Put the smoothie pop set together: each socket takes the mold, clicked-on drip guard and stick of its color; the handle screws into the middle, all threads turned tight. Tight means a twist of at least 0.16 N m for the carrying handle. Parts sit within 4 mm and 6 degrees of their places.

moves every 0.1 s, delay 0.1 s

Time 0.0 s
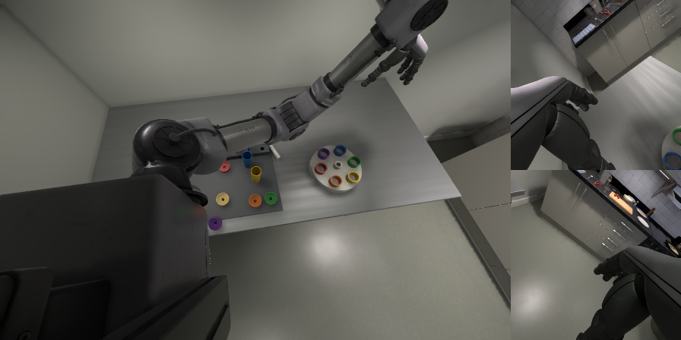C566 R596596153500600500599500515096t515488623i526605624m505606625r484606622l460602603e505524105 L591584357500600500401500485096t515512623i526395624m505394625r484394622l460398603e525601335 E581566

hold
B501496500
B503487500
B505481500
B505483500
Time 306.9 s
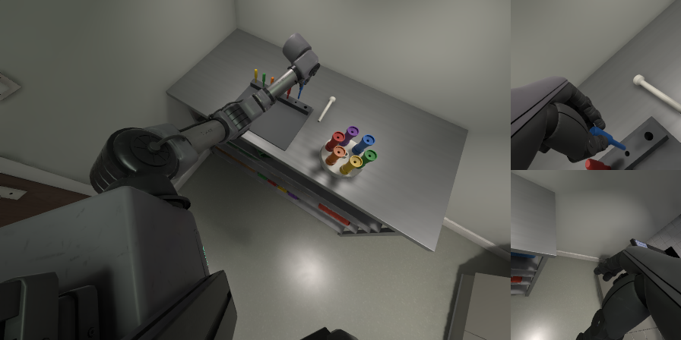C569 R613598168500600500594500535096t515488623i526605624m505606625r484606622l460602603e533526102 L561644404500600500432500426008t515465624i521443625m505441625r489460561l473462555e489619332 E569569

L533472464499506500500t502484495m500509496r500499497l500499498
L533478463500507501500t502484494i499508497l500499498
L534481462500507501500t501486496i499506498r500499498l500499498
L536483461500507500500t501488496m500507497r500499498
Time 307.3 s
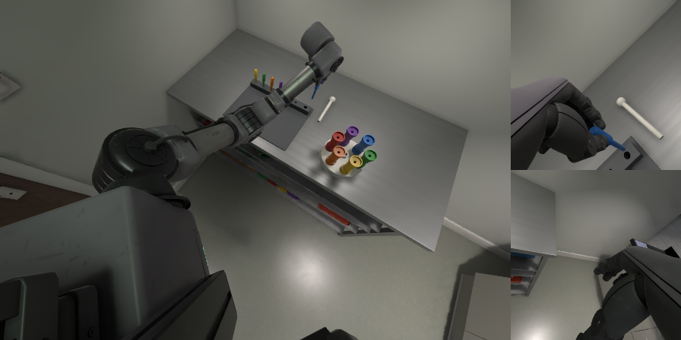C569 R613598167500600500594500535096t515488623i526605624m505606625r484606622l460602603e533526102 L575632388500600500426500433007t515464624i521443625m505441625r488459557l473461553e502617324 E569569

L536486461500507500500t501489496i500505498r500499499l500499499
L537489460500508500500r500499499
L536492460499508500500l500499499
L537495459499507500500
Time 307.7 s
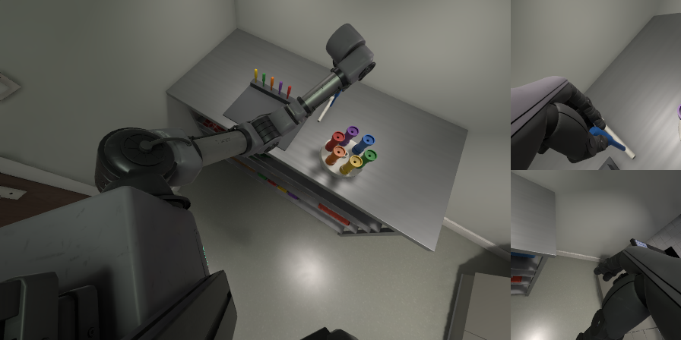C569 R613598167500600500594500535096t515488623i526605624m505606625r484606622l460602603e533525102 L591627371500600500419500442008t515465624i521443625m505441625r488457556l472460551e514614313 E569569

L538498459500507500500
L537501459500507500500
L537503459500507499500
L537504460500506499500
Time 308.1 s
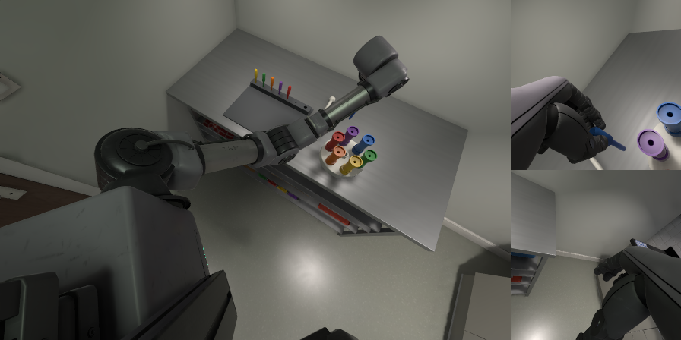C569 R613598167500600500594500535096t515488623i526605624m505606625r484606622l460602603e533525102 L606626352499600499413499451008t515465624i521443625m505441625r488457555l472460551e524610301 E569569

L535505461500505500500
L528506469500504500500
L518509480
L509508490500501499500
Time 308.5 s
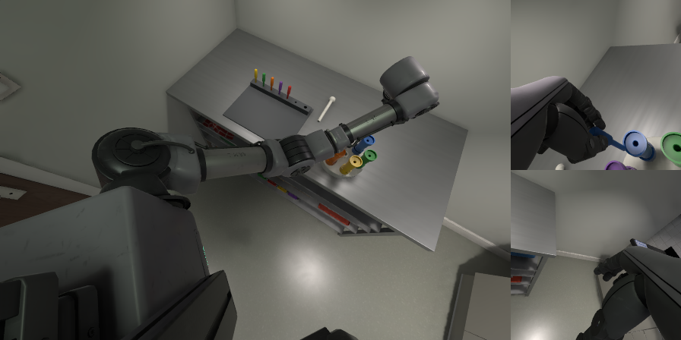C569 R613598167500600500594500535096t515488623i526605624m505606625r484606622l460602603e533526102 L620629337499600500410499457008t515465624i521443625m505441625r488457555l472460551e530605292 E569569

hold
hold
L500500500
hold
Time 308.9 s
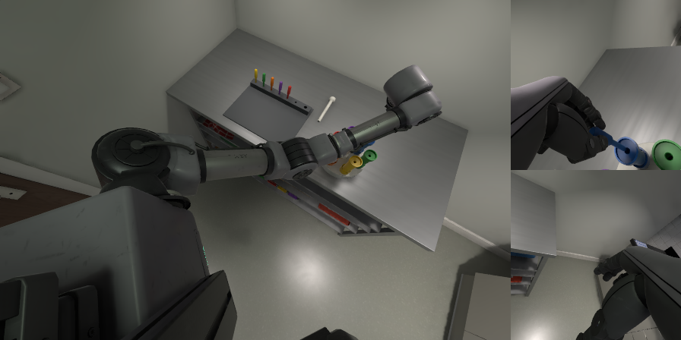C569 R613598167500600500594500535096t515488623i526605624m505606625r484606622l460602603e533526102 L621630336500600500409500458008t515465624i521443625m505441625r488457555l472460551e530605292 E569569

hold
L499503499501500500500
L499506498502500500500
L499508497503500500500
L499509498503500499500
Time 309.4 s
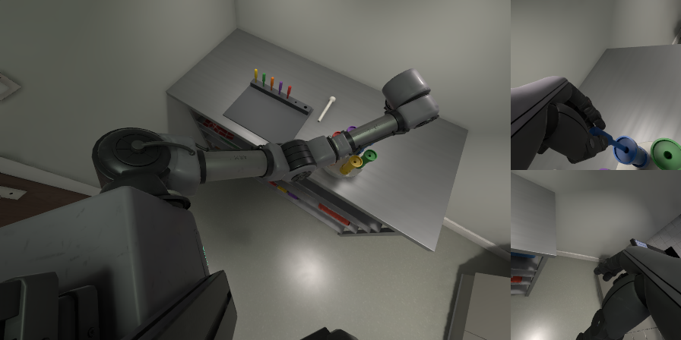C569 R613598167500600500594500535096t515488623i526605624m505606625r484606622l460602603e533526102 L621632335500600502409501458008t515465624i521443625m505441625r488457555l472460551e529607290 E569569

L499508499
L500507500
L500504500
hold
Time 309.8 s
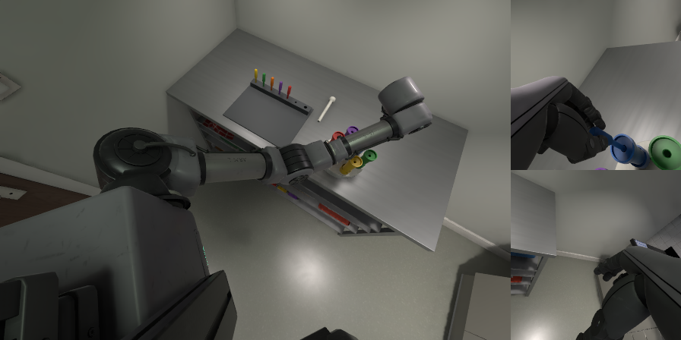C569 R613598167500600500594500535096t515488623i526605624m505606625r484606622l460602603e533526102 L621635335501600504409503458008t515465624i521443625m505441625r488457555l472460551e528609289 E569569

L500500500t501489497i500504499m500508496
hold
L500500500
L500505500
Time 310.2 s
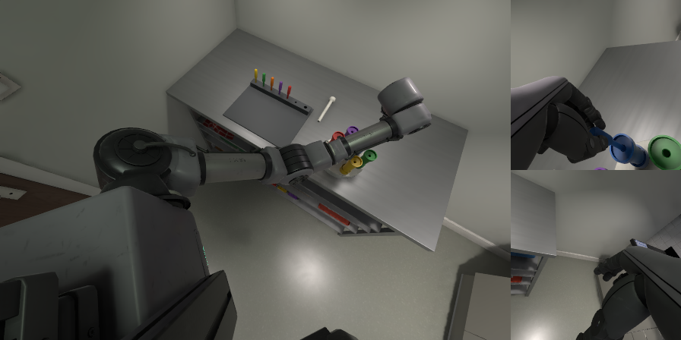C569 R613598167500600500594500535096t515488623i526605624m505606625r484606622l460602603e533526102 L621635335501600504409503458008t515465624i521443625m505442625r488457555l472460551e528609289 E569569

L500512500
L500519500
L500522500
L500521500
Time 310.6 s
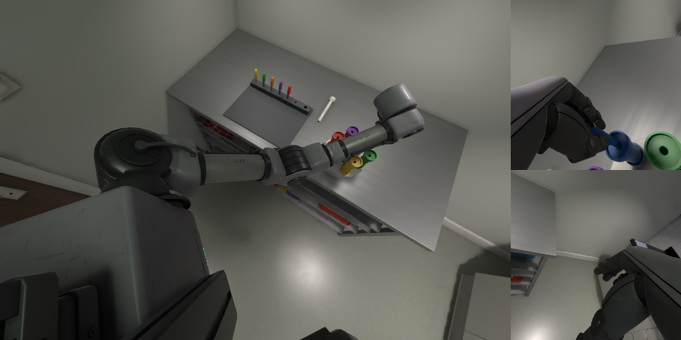C569 R613598167500600500594500535096t515488623i526605624m505606625r484606622l460602603e533526102 L621642335501600504409503458008t515465624i521443625m505442625r488457555l472460551e527611289 E569569

L500517500
L501512500
L500509500t501491498i500503499m500506498
L500505500t500497499i500501499m500502499
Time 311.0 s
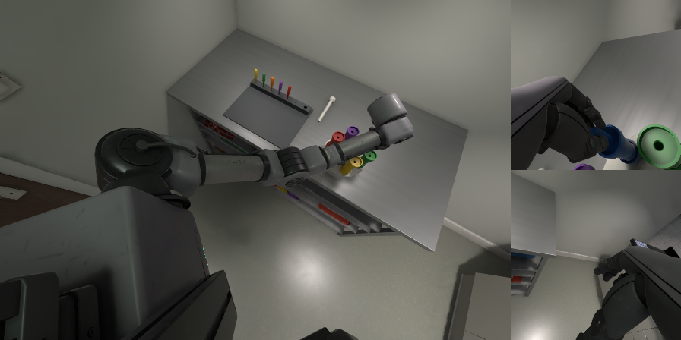C569 R613598167500600500594500535096t515488623i526605624m505606625r484606622l460602603e533526102 L621648335501600504409503458008t515465624i521443625m505442625r488457555l472460551e526613289 E569569

Lt500501500i500499500m500499500
hold
Lt500501500i500499500m500499500
Li500499500m500499500
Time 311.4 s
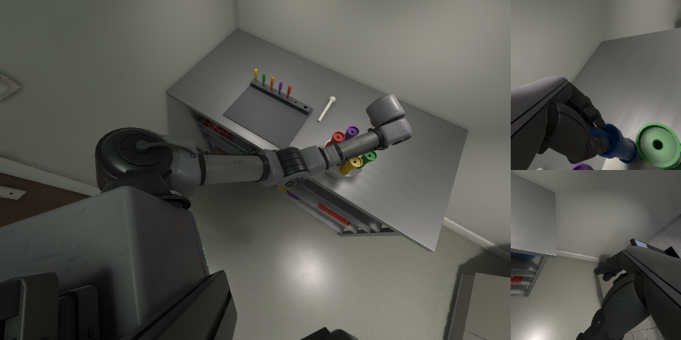C569 R613598167500600500594500535096t515488623i526605624m505606625r484606622l460602603e533526102 L621649335501600504409503458011t515467625i521442625m505440625r488457555l472460551e526613289 E569569

Lt500503500i500497500m500497500
Lt500506500i501492500m500493500r500501503l500501502
Lm500494500r500501505l500501504
Lr500501506l500501505
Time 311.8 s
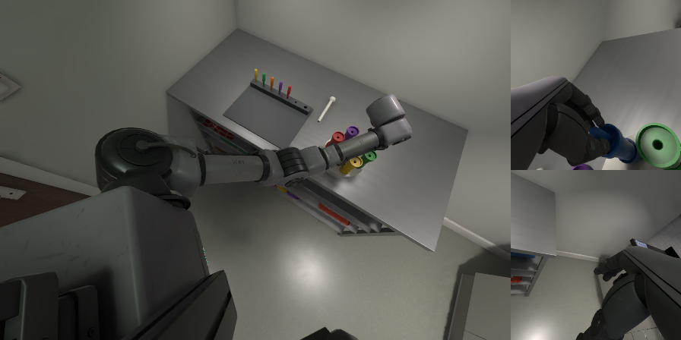C569 R613598167500600500594500535096t515488623i526605624m505606625r484606622l460602603e533526102 L621649335501600504409503458022t515472625i522435625m505434625r488458558l472461553e526613289 E569569

L500499500t500500499i500499500m500501500r500501506l500501505
L500491500t500503500i500497500m500498500r500501505l500501504
L499482501m500497500r500501504l500501503
L495474506m500497500l500501502
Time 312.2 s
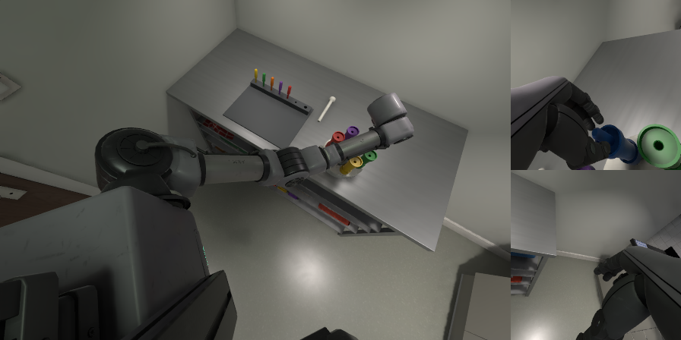C569 R613598167500600500594500535096t515488623i526605624m505606625r484606622l460602603e533526102 L621645335501600504409503458028t515475624i522432625m505432625r489460565l473462558e527612289 E569569

L487472514
L477484525500499501500l500500501
L468499534500497501500
L464507538500497500500
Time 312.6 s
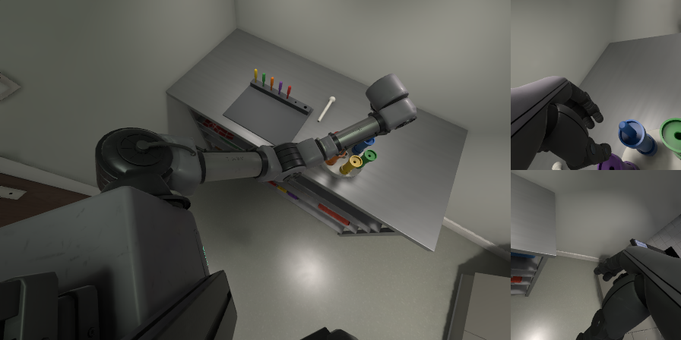C569 R613598167500600500594500535096t515488623i526605624m505606625r484606622l460602603e533526102 L612638345501600504410502456030t515476625i522431625m505431625r489460566l473462559e523615295 E569569

L464507538499497500500
L464507539499497501500
L464507538499497501500
L464507537499497500500
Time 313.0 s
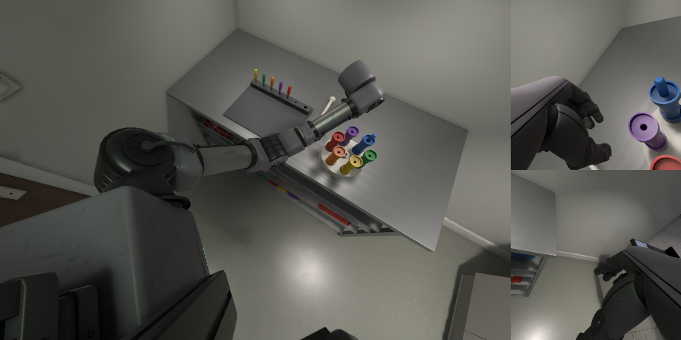C569 R613598167500600500594500535096t515488623i526605624m505606625r484606622l460602603e533526102 L596641362500600503412502452030t515476625i522431625m505431625r489460566l473462560e512621307 E569569

L464507538500497500500
L465507538500497500500
L466507537499497500500
L464507538499496500500
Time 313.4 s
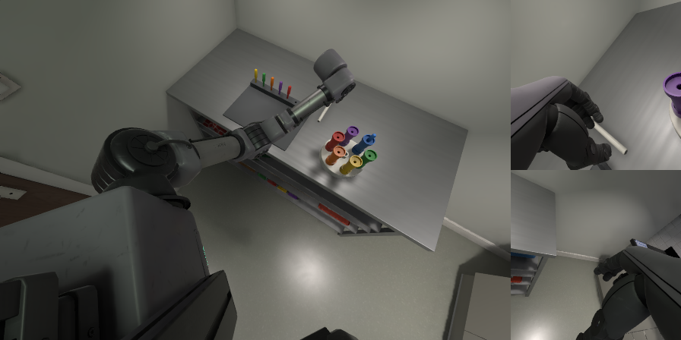C569 R613598167500600500594500535096t515488623i526605624m505606625r484606622l460602603e533526102 L581644378500600502415501448030t515476625i522431625m505431625r489460566l473462560e500624319 E569569

L464507538500496500500
L464507538500497500500
L465507537499497500500
L465507537499497500500
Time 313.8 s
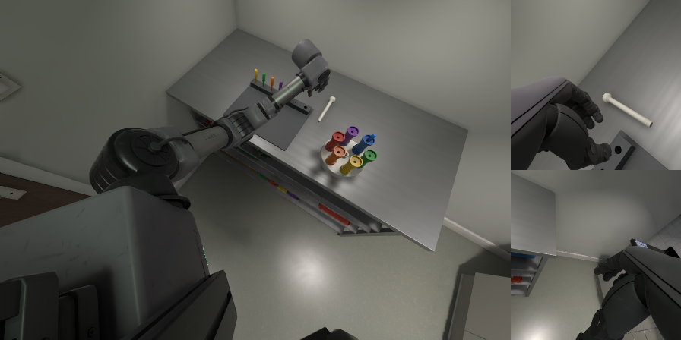C569 R613598167500600500594500535096t515488623i526605624m505606625r484606622l460602603e533526102 L566647395500600501417501444030t515476625i522431625m505431625r489460566l473462560e487622330 E569569

L464507538500497501500
L466507536
L470507532500498500500
L479508522
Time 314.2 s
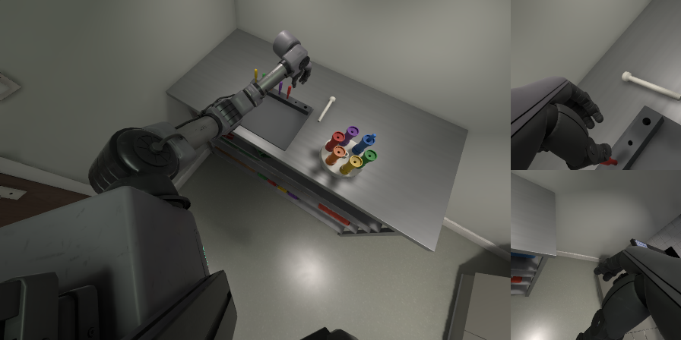C569 R613598167500600500594500535096t515488623i526605624m505606625r484606622l460602603e533526102 L551651411499600500419500441030t515476625i522431625m505431625r489460566l473462560e478617338 E569569

L488508512500499500500
L496506505
hold
L500500500
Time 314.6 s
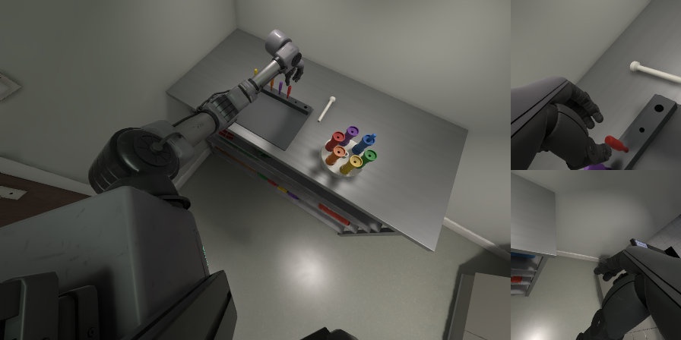C569 R613598167500600500594500535096t515488623i526605624m505606625r484606622l460602603e533526102 L548653414499600500420500440030t515476625i522431625m505431625r489460566l473462560e477616339 E569569

hold
L500501500
L500505500
L500511499
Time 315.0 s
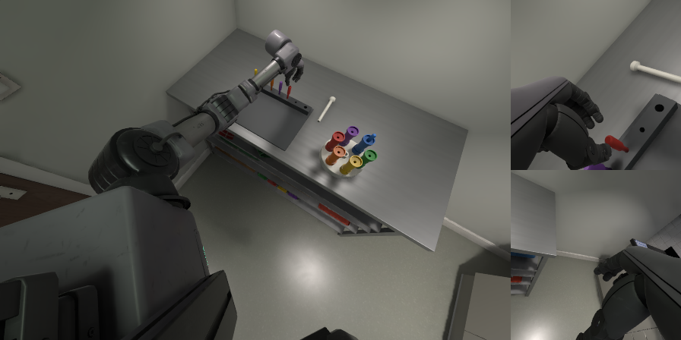C569 R613598167500600500594500535096t515488623i526605624m505606625r484606622l460602603e533526102 L548654414500600500420500440030t515476625i522431625m505431625r489460566l473462560e477616339 E569569

L500518499
L500520500t500497500i500501500m500502500
L500517500500500499500t500494500i500504500m500505500
L500512500i500504500
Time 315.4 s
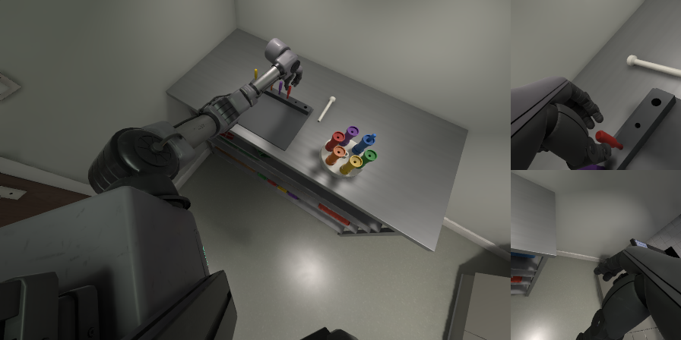C569 R613598167500600500594500535096t515488623i526605624m505606625r484606622l460602603e533526102 L548661414500600500420500440026t515473625i522432625m505433625r489460566l473462560e477618337 E569569

L500506500t500495500i500505500m500505500
Lt500495500i500505500m500505500
Lt500495500i500505500m500505500
Lt500495500i500505500m500505500
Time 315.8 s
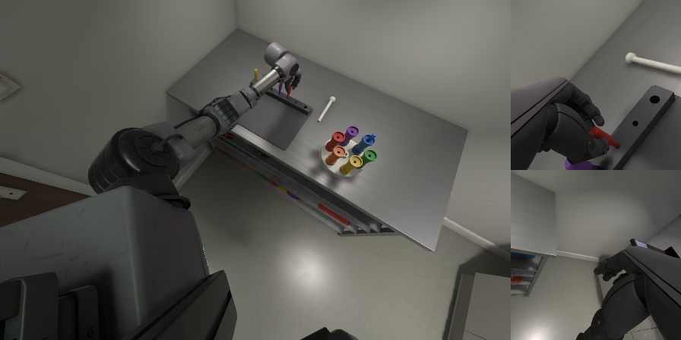C569 R613598167500600500594500535096t515488623i526605624m505606625r484606622l460602603e533526102 L548663414500600500420500440013t515467625i522438625m505439625r489460566l473462560e478619337 E569569

Lt500495500i500505500m500505500
Lt500500499i500505500m500500499
Lt500500499i499505500m500500499
Lt501491497i500502499m500504498l500500499
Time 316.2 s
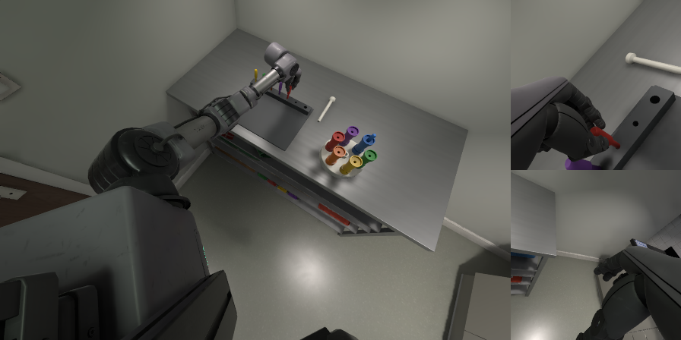C569 R613598167500600500594500535096t515488623i526605624m505606625r484606622l460602603e533526102 L548663414500600500420500440011t515467625i521443626m505440625r489460566l473462560e478619337 E569569

Lt502484496i500504498m500508498r500500497l500500497
Lt502484496
L500499500t501486496i500506498r500500497
L500491500m500508497r500500497l500500498
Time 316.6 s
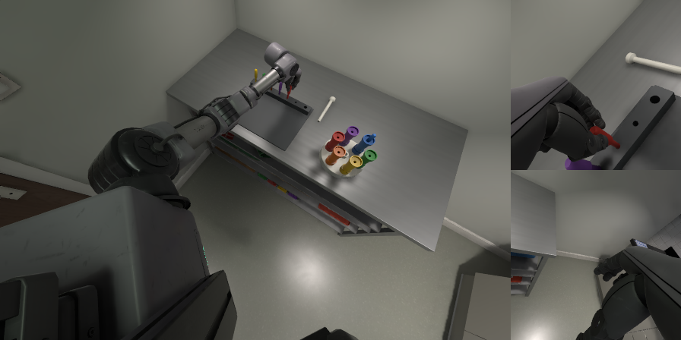C569 R613598167500600500594500535096t515488623i526605624m505606625r484606622l460602603e533526102 L548663414500600500420500440008t515464625i521442626m505441626r489460563l473462557e477619337 E569569

L500481500l500500498
L501468499r500500497l500500498
L503461495500501500500r500499497l500500498
L511466482500503500500
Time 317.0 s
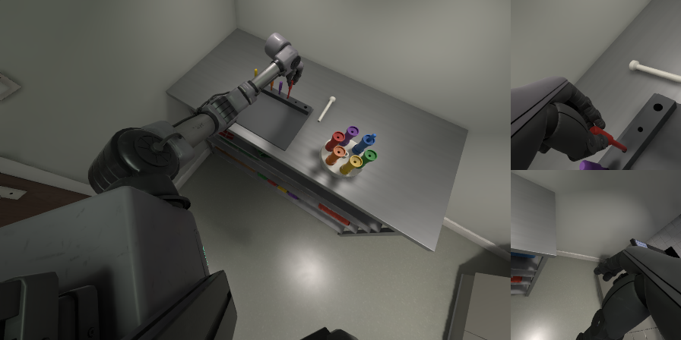C569 R613598167500600500594500535096t515488623i526605624m505606625r484606622l460602603e533526102 L549651413500600501420501441008t515464625i521442625m505441626r489459559l473462554e476616339 E569569

L519475468499504500500m500508496r500499497l500499498
L524483459499506501500t501485495i499507497m500509496r500499498l500499498
L525485458500507500500t501483494i499508497m500510495r500499498
L525486457500507500500t501482494r500499499l500499499
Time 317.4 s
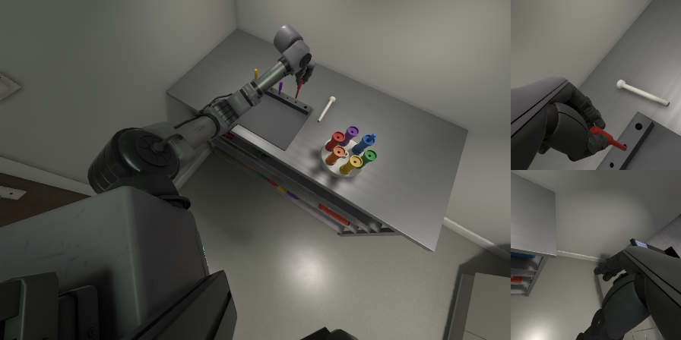C569 R613598167500600500594500535096t515488623i526605624m505606625r484606622l460602603e533525102 L558641397500600501415501447007t515464625i521443625m505441626r488458556l473461552e478620335 E569569

L524487458499507500500r500499499l500499499
L526486457499508500500i500505498m500512494
L526486458499508500500
L525487458499508500500
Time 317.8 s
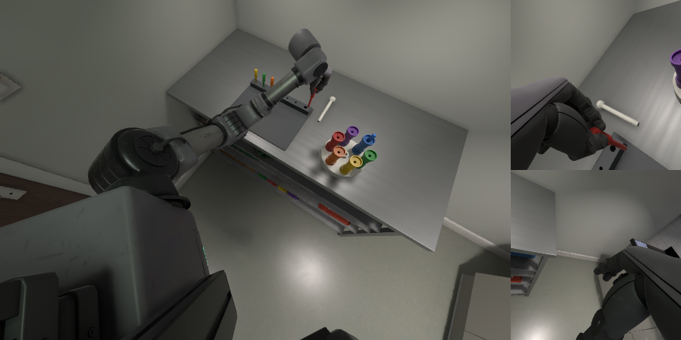C569 R613598167500600500594500535096t515488623i526605624m505606625r484606622l460602603e533525102 L569635378500600500410500457006t516463624i521445624m505440626r488457556l472460551e487624328 E569569

L524487458500508501500
L525487458500507501500
L525487458499507500500t500486495i500503499l500499500
L525487458499507500500t500488496i500502500m500511495
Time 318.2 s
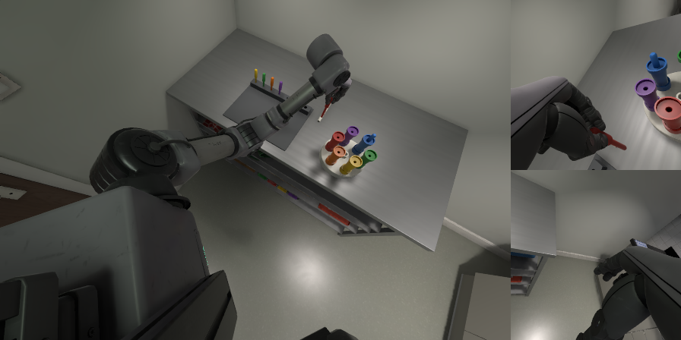C569 R613598167500600500594500535096t515488623i526605624m505606625r484606622l460602603e533525102 L579630359500600500405500467006t515463624i521445624m505440626r488457556l472460551e500626316 E569569

L525489459500507500500t500489496i500501500
L524494461500506500500
L522500463499505500500i500502499
L514507476499503500500t499488496
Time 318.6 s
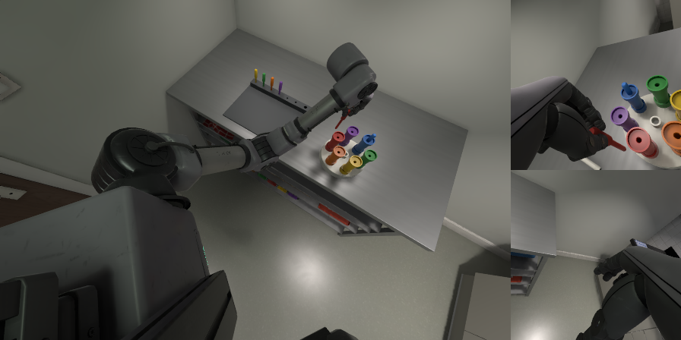C569 R613598167500600500594500535096t515488623i526605624m505606625r484606622l460602603e533525102 L589627342500600500403500476006t515464624i521444625m505440626r488457556l472460551e510625303 E569569

L506512489500502500500
L501510497
hold
hold
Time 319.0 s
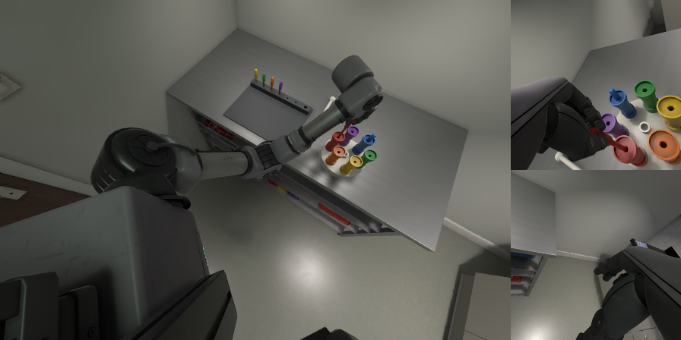C569 R613598167500600500594500535096t515488623i526605624m505606625r484606622l460602603e533526102 L591630339500600500403500478006t515464624i521444624m505440626r488457556l472460551e511627300 E569569

hold
L500502500502500499500
L500505499504500498500
L500508497504500498500
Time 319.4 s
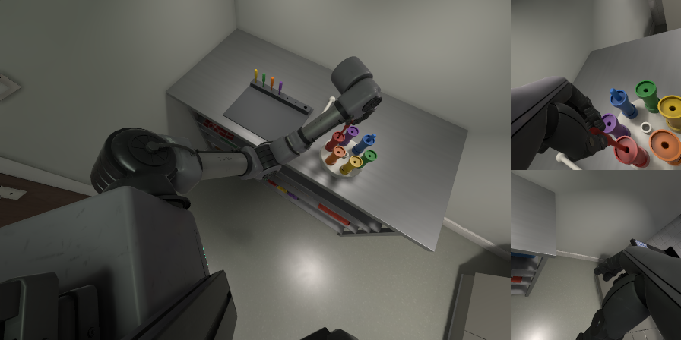C569 R613598167500600500594500535096t515488623i526605624m505606625r484606622l460602603e533526102 L591631339501600503403502478006t515464624i521444624m505440626r488457556l472460551e510628299 E569569

L500509498503500499500
L500508499502500499500
L500506500
L500503500
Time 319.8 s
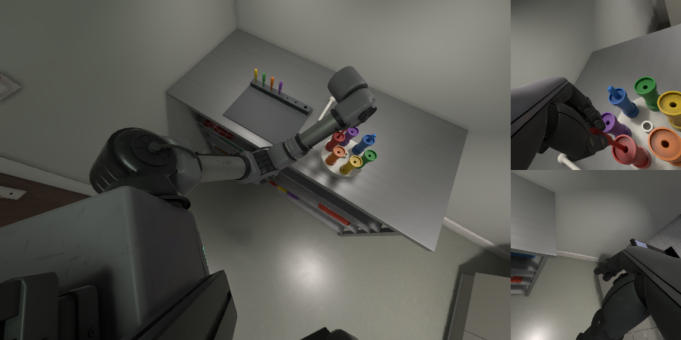C569 R613598167500600500594500535096t515488623i526605624m505606625r484606622l460602603e533526102 L591635339503600506403504478006t515464624i521444624m505440626r488457556l472460551e508630297 E569569

L500501500
hold
Li500501500m500512494
L500501500
L500505500
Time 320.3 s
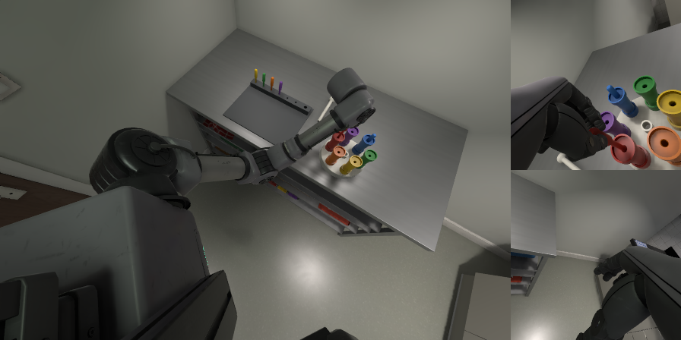C569 R613598167500600500594500535096t515488623i526605624m505606625r484606622l460602603e533526102 L591635339503600506403504478006t515464624i521444625m505440626r488457556l472460551e508631296 E569569

L500512500
L500519500
L500523500
L500522500
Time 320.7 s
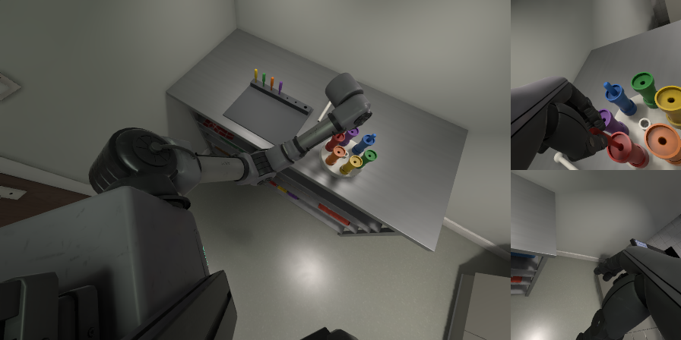C569 R613598167500600500594500535096t515488623i526605624m505606625r484606622l460602603e533526102 L591641339503600506403504478006t515464624i521444625m505440626r488457556l472460551e505633295 E569569

L500517499
L500512499
L500509500t500492498i500501500m500509496
L500505501t500497499i500501500m500503499
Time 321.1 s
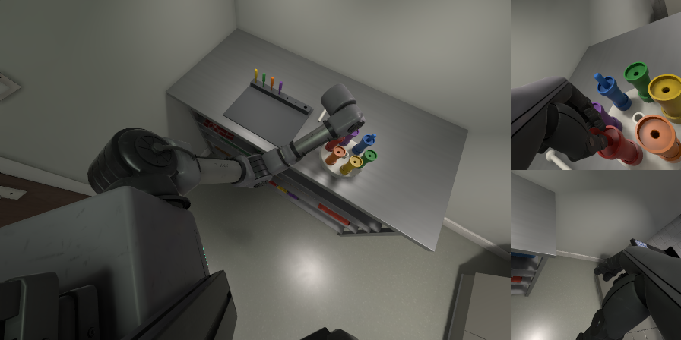C569 R613598167500600500594500535096t515488623i526605624m505606625r484606622l460602603e533526102 L591648338503600506403504478006t515464624i521444625m505440626r488457556l472460551e503635294 E569569

Lt500500499i500499500m500499500
L500501500t500500499
Lt500501500i500498500m500499500
Li500498500
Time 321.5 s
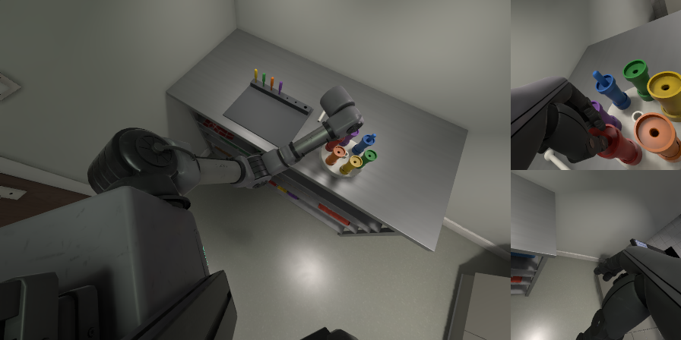C569 R613598167500600500594500535096t515488623i526605624m505606625r484606622l460602603e533526102 L591649339503600506403504478009t515466624i521444625m505439626r488457556l472460551e503635294 E569569

Lt500503500i500496500m500497499
Lt500507500i501492500m500493499r500501503l500501502
Lt500507500i501492500r500501505l500501504
Lm500497500r500501505l500501504
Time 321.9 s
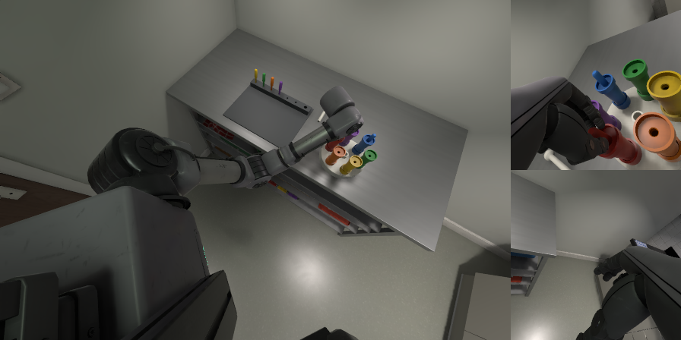C569 R613598167500600500594500535096t515488623i526605624m505606625r484606622l460602603e533526102 L591649339503600506403504478019t515470624i522438625m505434625r488458557l472460552e503635294 E569569

Li500497501r500501505l500501505
L500495500t500502500i500496501m500499500r500501505
L500486500r500501504l500501503
L497477504i500498500r500501503l500501502
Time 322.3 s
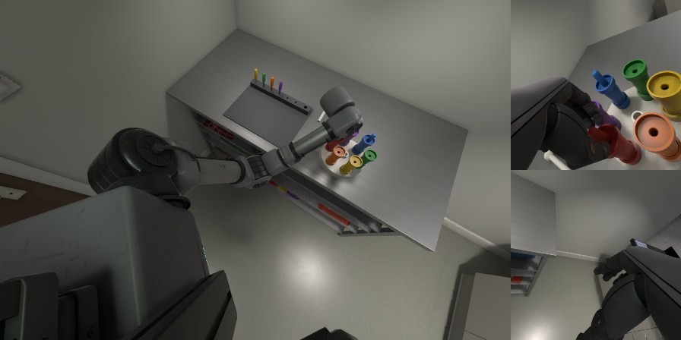C569 R613598167500600500594500535096t515488623i526605624m505606625r484606622l460602603e533526102 L591647339503600506403504478027t514474624i522432626m505432625r489459564l473461558e504634295 E569569

L492472512500499501500
L485478523500497501500
L478493535499495500500
L472504542499494500500
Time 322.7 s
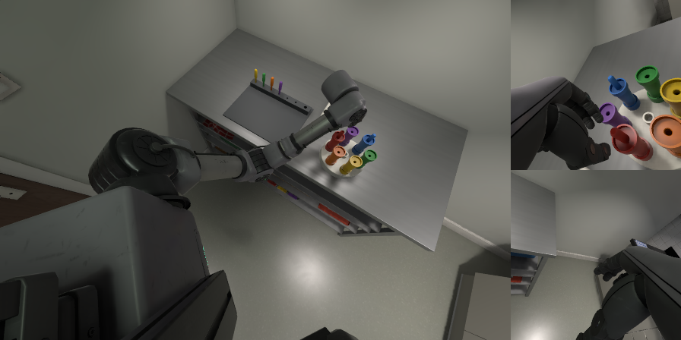C569 R613598167500600500594500535096t515488623i526605624m505606625r484606622l460602603e533526102 L586638346502600506403504475029t514475624i522431626m505431625r489460566l473462559e501632304 E569569

L470507544499494500500
L471508544499494500500
L471508545499493501500
L471508544499492501500
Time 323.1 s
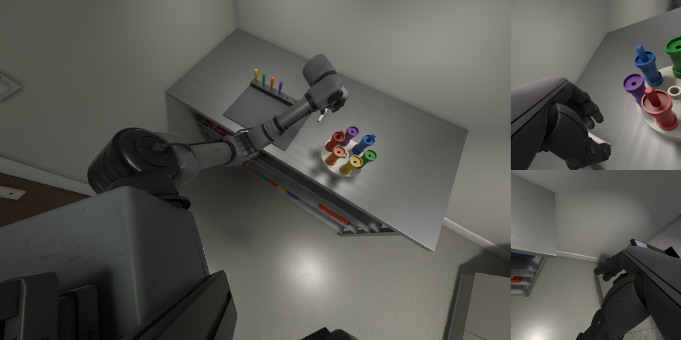C569 R613598167500600500594500535096t515488623i526605624m505606625r484606622l460602603e533526102 L574641365501600504406503466029t514475624i522431626m505431625r489460566l473462559e488630320 E569569

L472507543499493500500
L471508543499493500500
L471507545499492500500
L472508543499492500500
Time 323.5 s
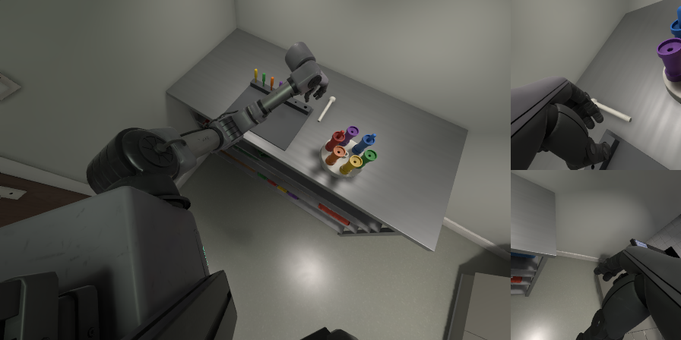C569 R613598168500600500594500535096t515488623i526605624m505606625r484606622l460602603e533526102 L561644385500600502410501455029t514475624i522431626m505431625r489460566l473462559e476625332 E569569

L471508544500493500500
L471507543500494500500
L472507543500494500500
L472507543500494500500
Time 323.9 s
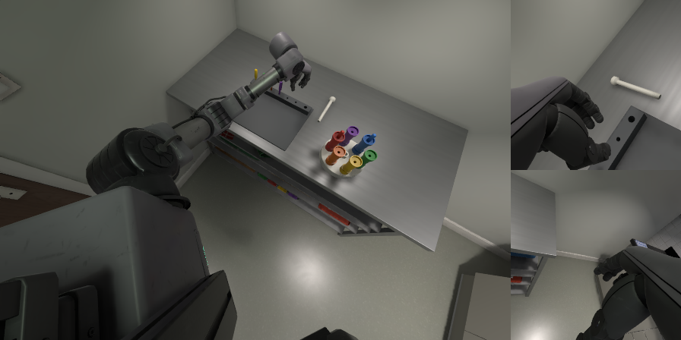C569 R613598167500600500594500535096t515488623i526605624m505606625r484606622l460602603e533526102 L549648404500600501415500447029t514475624i522431626m505431625r489460566l473462559e469619339 E569569

L473507541499494501500
L478508533499495501500
L487509521
L494509509501499500500
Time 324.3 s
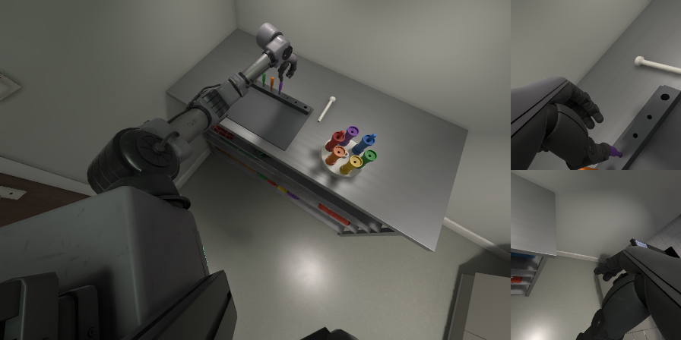C569 R613598168500600500594500535096t515488623i526605624m505606625r484606622l460602603e533526102 L539651420499600499420499440029t514475624i522431626m505431625r489460566l473462559e470613343 E569569

hold
L499501500
L500500500
hold
